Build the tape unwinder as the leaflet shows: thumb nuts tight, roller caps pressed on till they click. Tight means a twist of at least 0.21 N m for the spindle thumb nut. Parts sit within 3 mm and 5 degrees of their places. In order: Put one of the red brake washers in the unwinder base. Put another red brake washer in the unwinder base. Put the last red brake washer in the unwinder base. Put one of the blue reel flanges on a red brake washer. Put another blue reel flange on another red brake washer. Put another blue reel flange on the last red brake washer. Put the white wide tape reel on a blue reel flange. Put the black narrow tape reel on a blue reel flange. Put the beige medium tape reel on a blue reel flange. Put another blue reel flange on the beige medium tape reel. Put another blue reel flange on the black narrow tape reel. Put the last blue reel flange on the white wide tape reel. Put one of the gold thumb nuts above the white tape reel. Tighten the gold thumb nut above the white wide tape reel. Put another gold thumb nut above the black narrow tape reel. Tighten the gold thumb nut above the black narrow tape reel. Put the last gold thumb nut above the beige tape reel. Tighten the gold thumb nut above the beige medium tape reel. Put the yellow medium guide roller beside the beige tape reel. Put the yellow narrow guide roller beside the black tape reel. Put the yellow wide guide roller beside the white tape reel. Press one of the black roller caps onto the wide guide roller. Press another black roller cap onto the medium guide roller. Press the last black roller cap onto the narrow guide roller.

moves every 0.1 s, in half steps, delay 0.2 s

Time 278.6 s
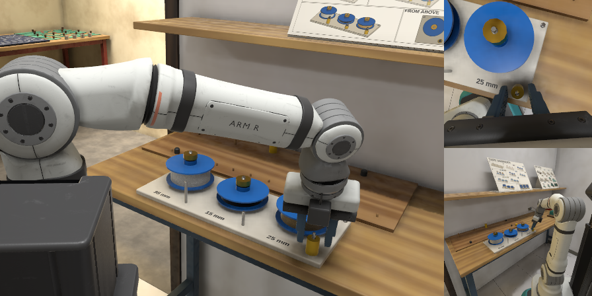C523 R542607399507596528597500476035e449539359

R544464544490478497500
R555476555488474497500
R563490564487470496500
R566498568485470496500
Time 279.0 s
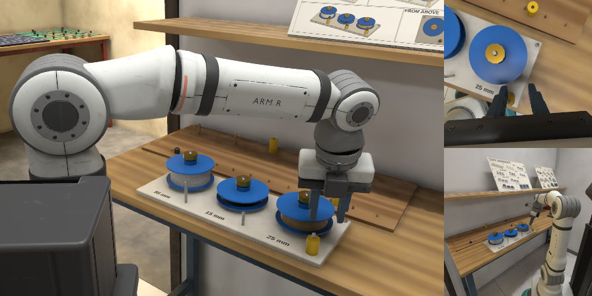C523 R551600407506597522599497490035e460538363

R562508567487470496500
R552516565488472497500
R536528562488472497500
R519538564488474499500
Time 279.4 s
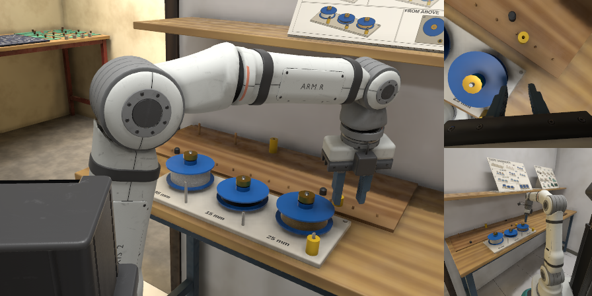C523 R563601421504599513599495512035e478541372

R507536562487476501500
R500528560487478501500
R494514552491484502500
R490502543493490502500
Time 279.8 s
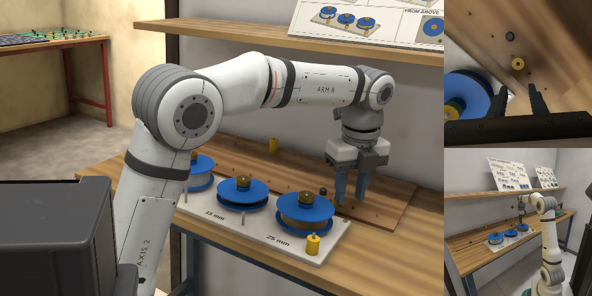C523 R566608434502600504595497531035e487544381

R492498529495494503500
R495500519
R497500510
hold
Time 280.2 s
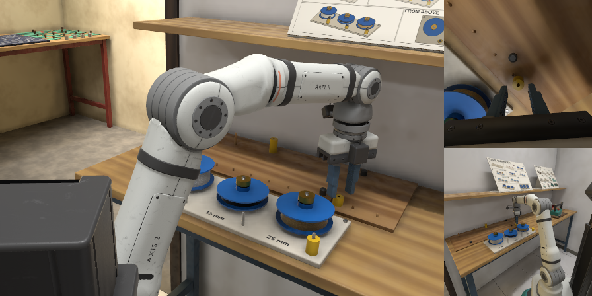C523 R565608441500600500593500536035e490546386

hold
hold
R501512498
R501522498
R500524500
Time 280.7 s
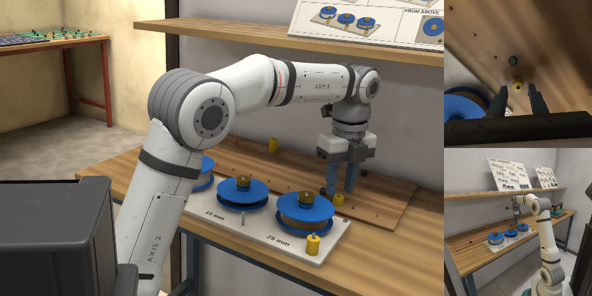C523 R564608441500600500593500536035e490546386

R500518500
R500510500
R500504500
hold
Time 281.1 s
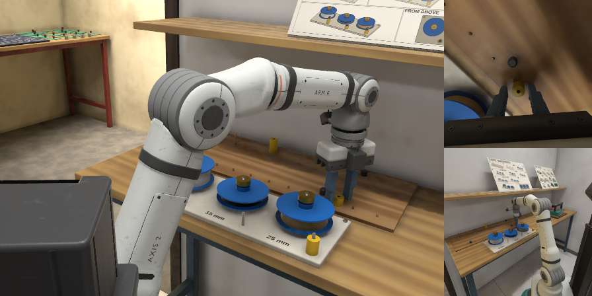C523 R564613441500600500593500536035e490546386

R500500500500500500475
hold
hold
hold
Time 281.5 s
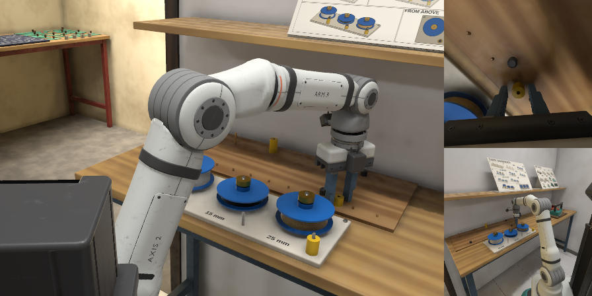C523 R564613441500600500593500536033e490546386

hold
hold
R498494499
R498484499
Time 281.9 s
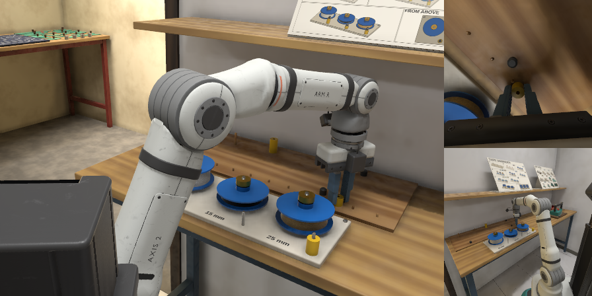C523 R564613441500600500593500536020e490546386

R485478500502504499500
R467478499504510495500
R444478499506518493500
R427476500508526494500
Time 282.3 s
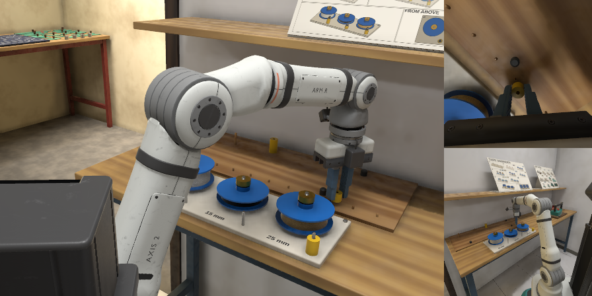C523 R561609441502600502595498532020e486545384

R419470500507532496500
R418460497504534499500
R422460488503534503500
R428466474500532506500
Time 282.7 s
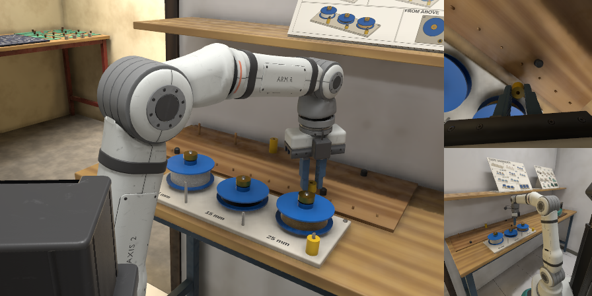C523 R545603441507600505599493511020e473540375

R431478456498532506500
R429492443496534507500
R429500436496534505500
R434506438496532505500
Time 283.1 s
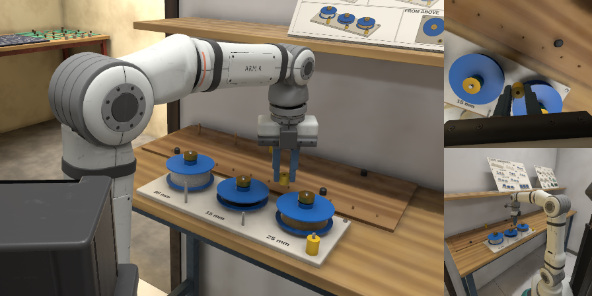C523 R530598433504600504599496486020e462538365

R441510444496530505500
R448512454496526505500
R460512464497520503500
R472516473497514503500
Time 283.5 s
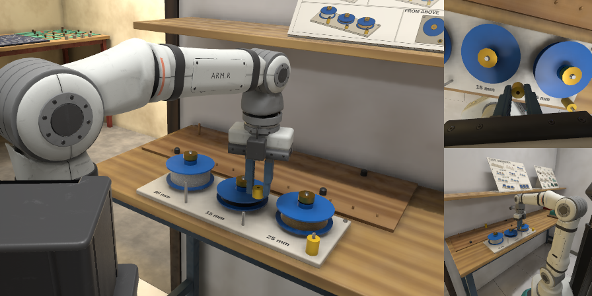C523 R517600421502600501594499465020e451539354

R483516485
R491514493499502502500
R496508499
hold
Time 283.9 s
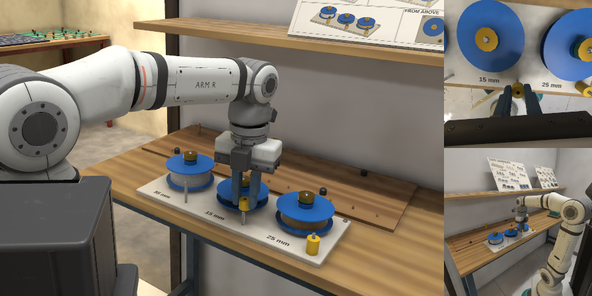C523 R512604417500600500591500459020e448539351

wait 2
R502502501
R502504501
R500506500
R500508500
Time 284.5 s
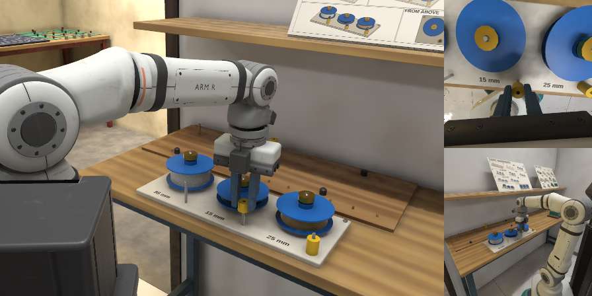C523 R513604417500600500591500459020e448539351

R500508500
R500506500
R500504500
hold
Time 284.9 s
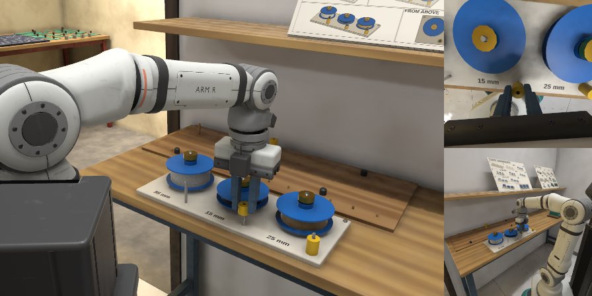C523 R512606417500600500591500459020e448539351

hold
hold
R500508500
R500518500
R500524500
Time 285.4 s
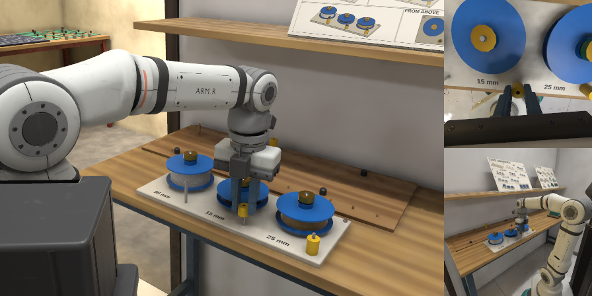C523 R512606417500600500591500459020e448539351

R500522500
R500516500
R500510500500500500515
R500506500
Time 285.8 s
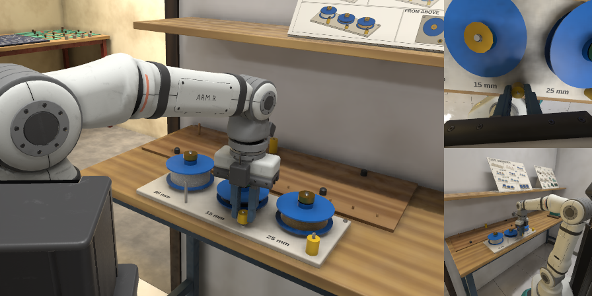C523 R512611417500600500591500459020e448539352

hold
hold
R500498500
R502488501
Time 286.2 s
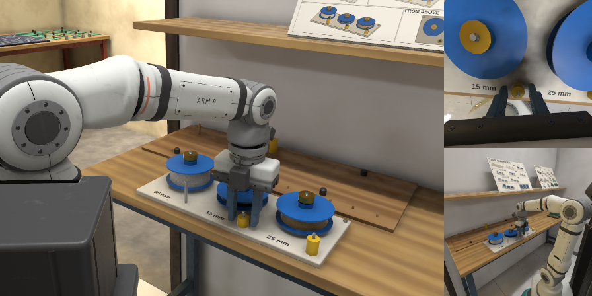C523 R512612417500600500591500459035e449539352

R505476504502500499500
R515460515507500498500
R525450530509502496500
R537450552514502496500
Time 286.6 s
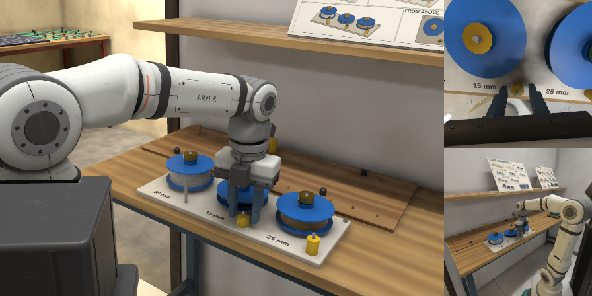C523 R513609418500600501591500459035e448539352

R544458571516500494500
R546470588519500493500
R541480599519502491500
R531494604519504491500
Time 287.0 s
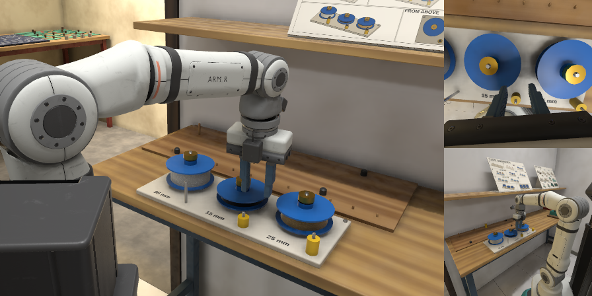C523 R521599430504599511591501459035e455538358

R524504607519502491500
R521512608519502491500
R519512609520502489500
R515512608518502488500
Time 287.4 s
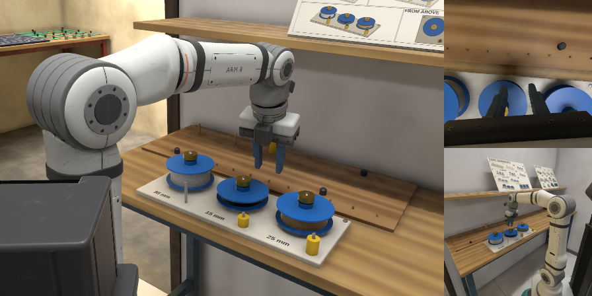C523 R528598452511596524590501457035e463538368

R515512608518502488500
R517510611520502489500
R517508611519502491500
R516502606519502491500
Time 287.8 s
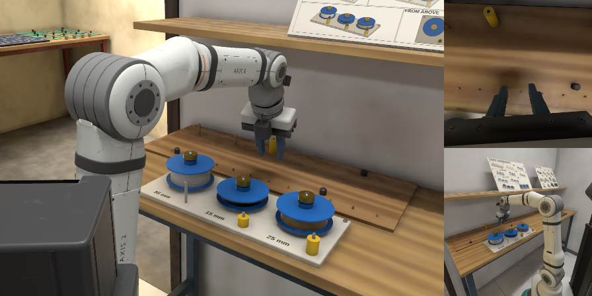C523 R532600474518592535590499456035e470540379

R516498604517500492500
R515492594514500494500
R514492583512500495500
R513492566512502495500
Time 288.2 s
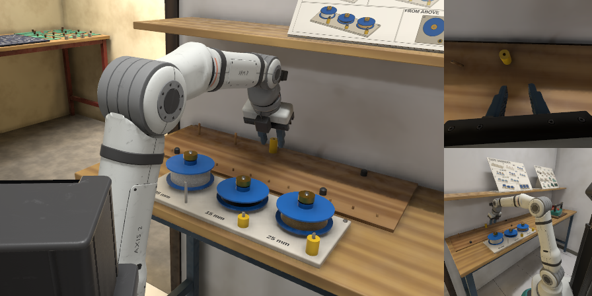C523 R536600497524586546589499455035e475544392

R510496553
R507500535505500497500
R504502522
R502500509502500499500
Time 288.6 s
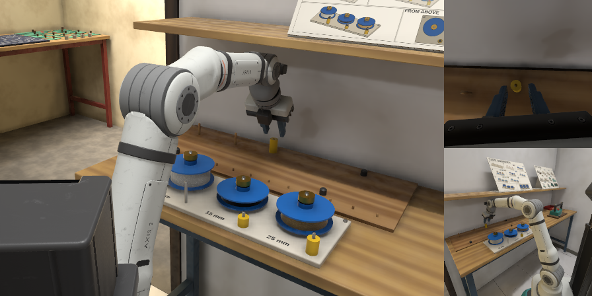C523 R538599510526582550589500454035e478548399

R499500502
hold
hold
R500508500
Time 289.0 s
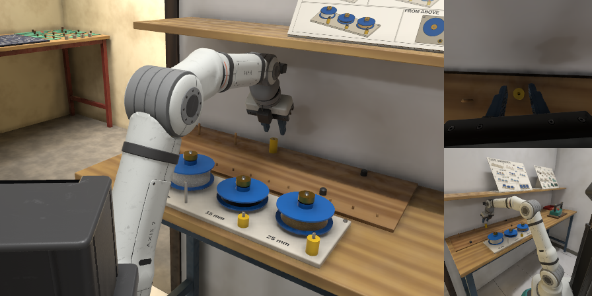C523 R539600512527581552589500454035e479548400

R500518500
R500526500
R500528500
R501524498
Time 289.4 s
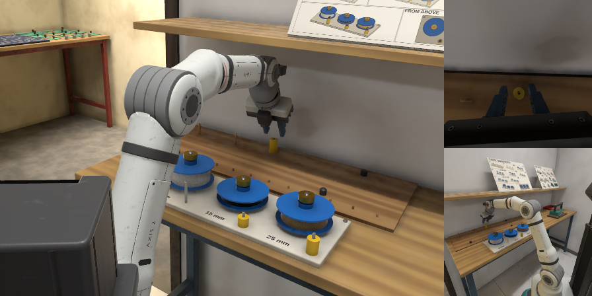C523 R539602512527581552589500454035e479548400

R501518498
hold
hold
hold
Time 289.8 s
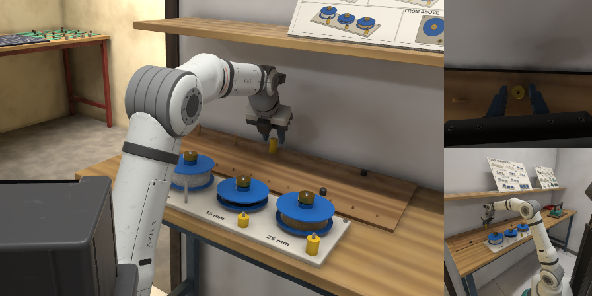C523 R539607511527581552589500454035e479548400

R500500500500500500475
hold
hold
hold
hold
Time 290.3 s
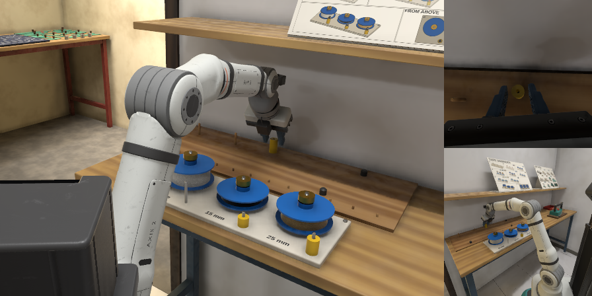C523 R539607512527581552589500454026e479548400

hold
R498492499
R499482498
R491474487499506502500
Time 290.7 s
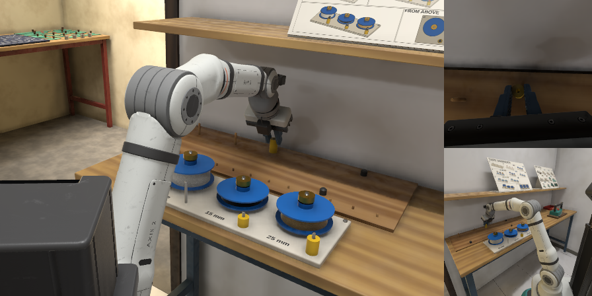C523 R538607511527581551589500454020e479548400

R478472469499514504500
R463474448499522504500
R450480428496530505500
R442484417494536507500
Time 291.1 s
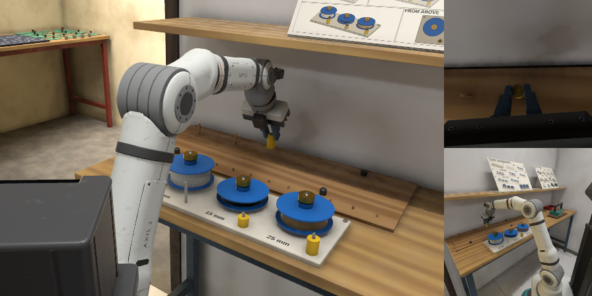C523 R534601505530582549584501446020e475545394

R441482415494538507500
R443480415495538505500
R441476415495538505500
R441474415495538503500
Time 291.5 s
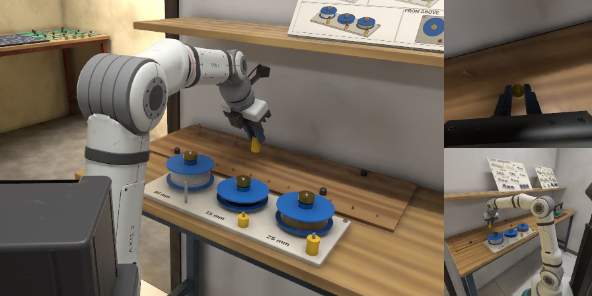C523 R522597488538585537567502426020e466540380

R443472415495538503500
R442474417496540501500
R440476417496540499500
R440482417497540497500
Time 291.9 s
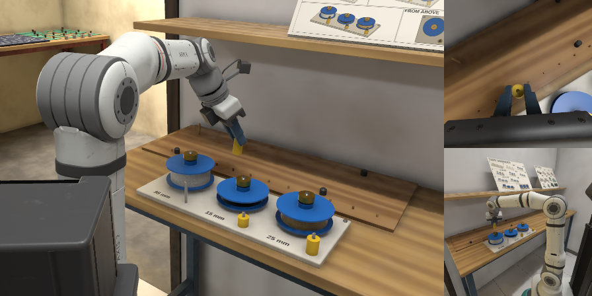C523 R509592470545586523544501410020e460538367

R441488415497538497500
R440496419499538496500
R441500421500536494500
R447502429500532494500
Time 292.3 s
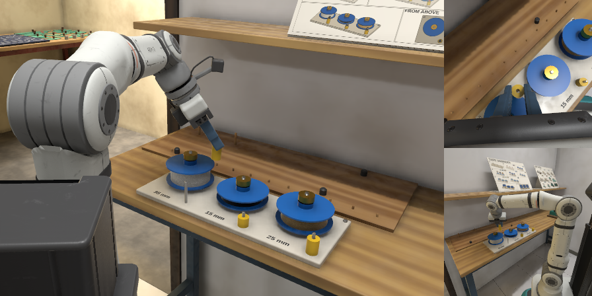C523 R497589453553585509517500402020e458538355

R455504439499528496500
R464508450499522496500
R472512465499516496500
R483514479499510498500
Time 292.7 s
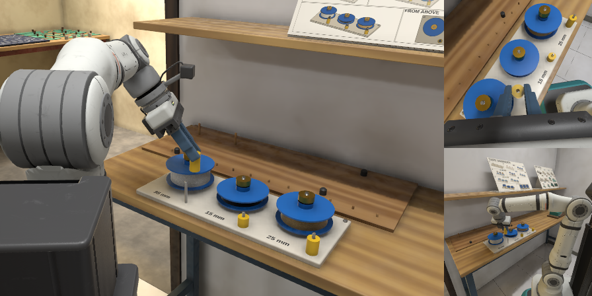C523 R487590440557582499497500400020e459539348

R492514492500506500500
R499510498
R500504500
hold
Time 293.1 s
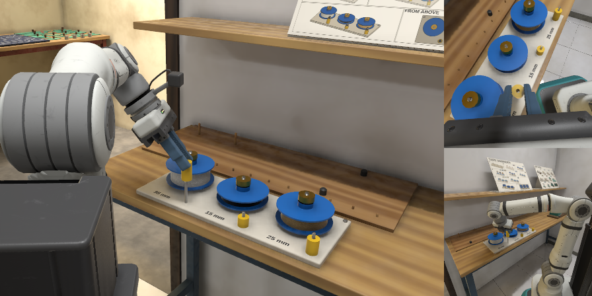C523 R485593437558581496492500400020e460539348

R500500500
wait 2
R498502499
R498504499
hold
R500504500
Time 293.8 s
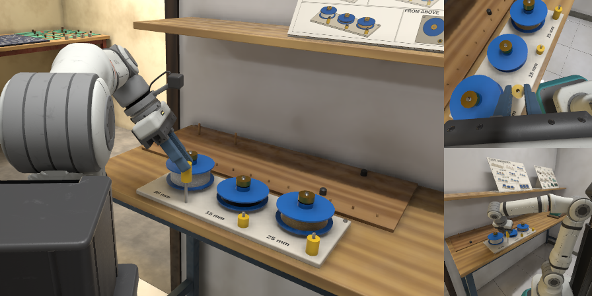C523 R485594437558581496492500400020e460539347

R500506500
R500508500
R501508498
R501506498
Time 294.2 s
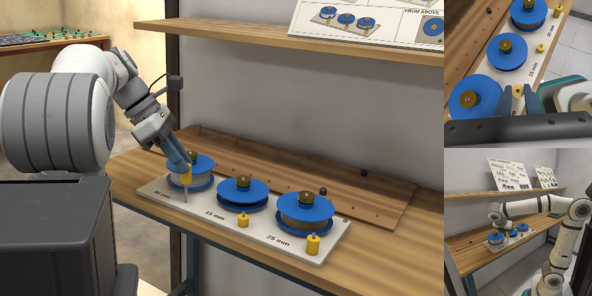C523 R485595437558581496492500400020e460539348

hold
hold
hold
R500510500
R500520500
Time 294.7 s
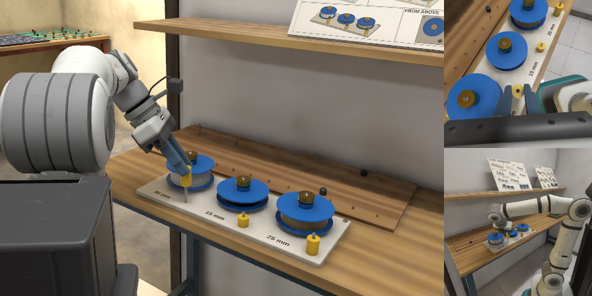C523 R485596437558582496492500400020e460539347

R500532500
R500540500
R500536500
R501528498
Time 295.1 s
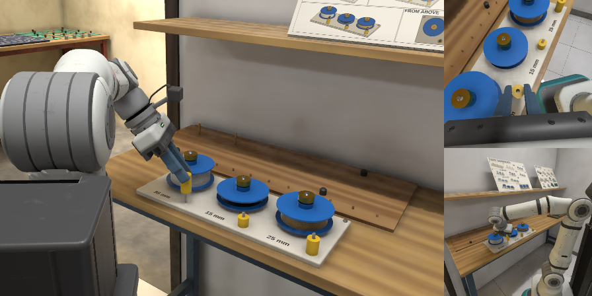C523 R485602437558581496492500400020e460539348

R501518498
R501512498500500500515
hold
hold
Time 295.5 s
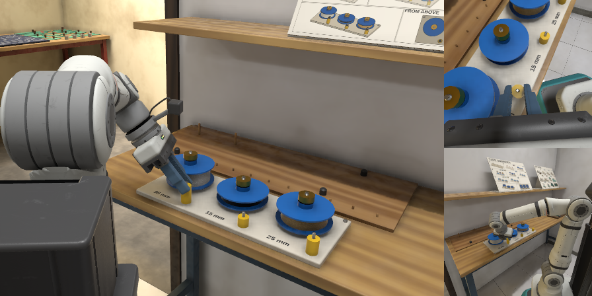C523 R485606437558581496492500400020e460539349

hold
R499498502
R499488502498498501500
R496476499497496503500
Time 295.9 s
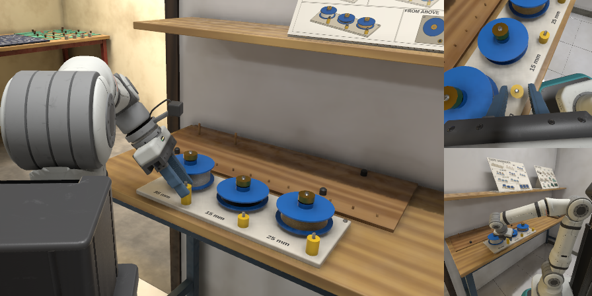C523 R485606437558581496492500400035e460539349

R489464501492488506500
R482458505487478509500
R475464524482466514500
R472474542479458517500
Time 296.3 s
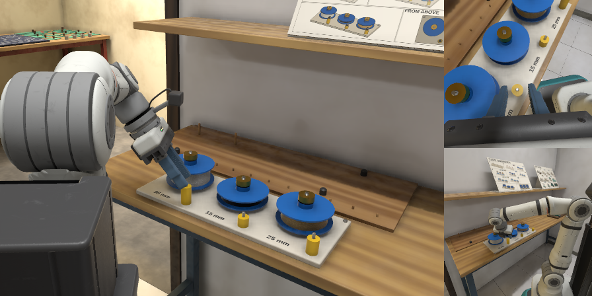C523 R483600437555584496501494400035e460539348

R469486564472446519500
R467494580469436522497
R466500592468430524500
R468504597470426525500
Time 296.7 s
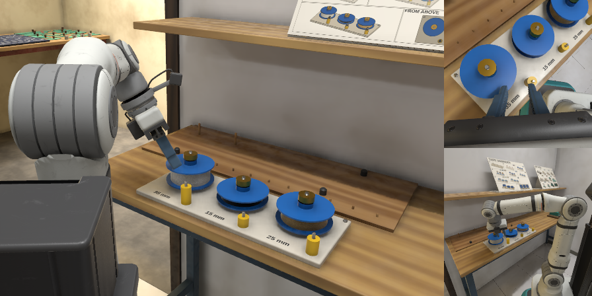C523 R476596450543590498540479411035e459538359

R478510600475422524500
R489518599477420523500
R498526595479418521500
R503534592483416522500
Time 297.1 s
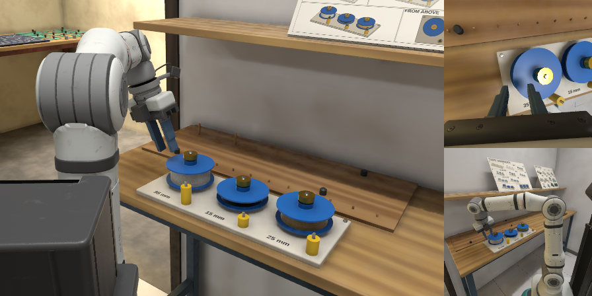C523 R471597470528596499584475451032e458540378

R507538585488420521500
R509538577491426518500
R508532569494434515500
R505526562496442513500
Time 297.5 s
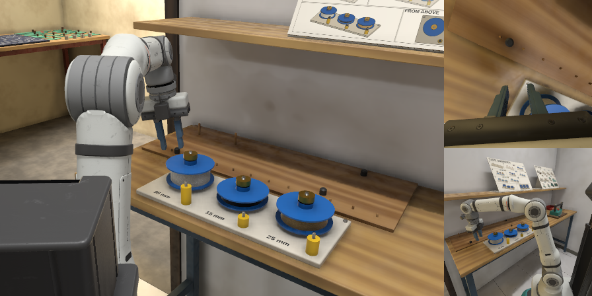C523 R473605489513599500599487508032e460544396

R504514551497450512500
R502506544497458510500
R497500534500466508500
R494500527500474506500
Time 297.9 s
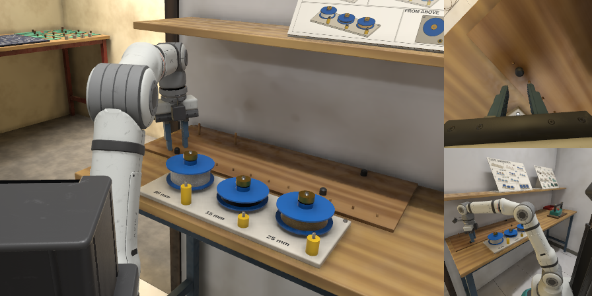C523 R473608500504600500590496544032e462549408

R495500517501482504500
R497504512499490502500
R497504503499496502500
hold
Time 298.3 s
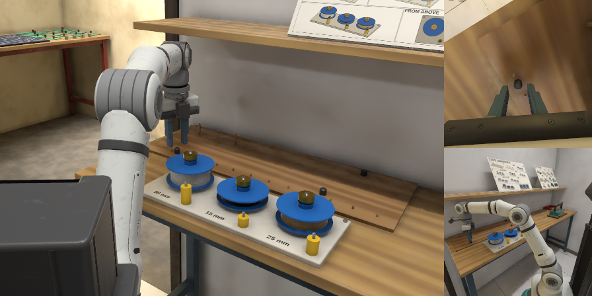C523 R473609504500600500582499557032e463552412

hold
hold
R500510500
R501520498
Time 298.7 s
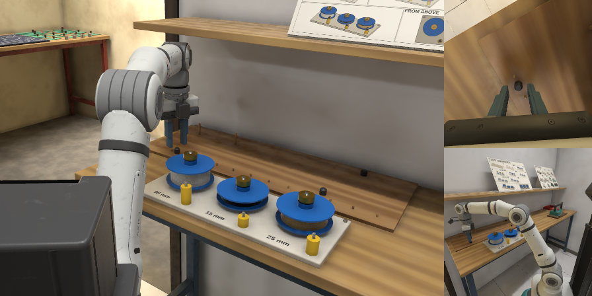C523 R472609505500600500582500557032e463552412

R501522498
R501518498
hold
R500504500
